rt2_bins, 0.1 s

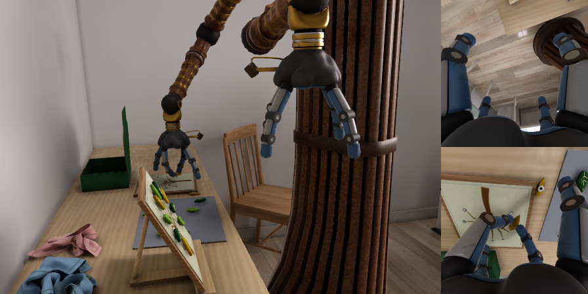R 336 -483 85, 0 0 -100, 95 30 0, 15, tips 0 -16 179, 117 0 177, 0 19 179, -115 0 177. L 498 342 374, 0 0 -100, 0 -100 0, 195, tips 0 110 179, 110 0 179, 0 -110 179, -110 0 179. Base. Camera 1084 837 545, -58 -78 -23, -80 60 -3

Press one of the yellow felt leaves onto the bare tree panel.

0 127 126 127 128 128 128 255 128 128 128 128 128 128 128 128 128 128 128 128 128 128 128 128 128 128 0 128 128 128 128 128 128 128 128 128 128 128 128 128 128 128
